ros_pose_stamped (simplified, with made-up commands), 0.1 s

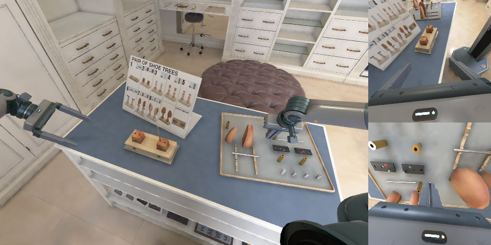R 494 -576 47, 29 -19 -94, 55 84 0, 5. L 721 219 134, -24 -75 -62, -95 30 0, 128. Base. Head -19 46. Camera 133 -28 678, 65 -23 -72, -33 -95 0
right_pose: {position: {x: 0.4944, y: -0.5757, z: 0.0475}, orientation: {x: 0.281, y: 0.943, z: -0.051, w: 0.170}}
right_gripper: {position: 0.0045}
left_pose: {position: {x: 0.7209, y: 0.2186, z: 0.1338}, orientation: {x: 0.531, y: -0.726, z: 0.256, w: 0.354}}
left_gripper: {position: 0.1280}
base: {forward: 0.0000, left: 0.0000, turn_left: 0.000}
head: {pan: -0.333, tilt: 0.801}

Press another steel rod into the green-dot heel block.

right_pose: {position: {x: 0.4947, y: -0.5723, z: 0.1071}, orientation: {x: 0.282, y: 0.943, z: -0.046, w: 0.170}}
right_gripper: {position: 0.0000}
left_pose: {position: {x: 0.7204, y: 0.2192, z: 0.1343}, orientation: {x: 0.531, y: -0.726, z: 0.257, w: 0.353}}
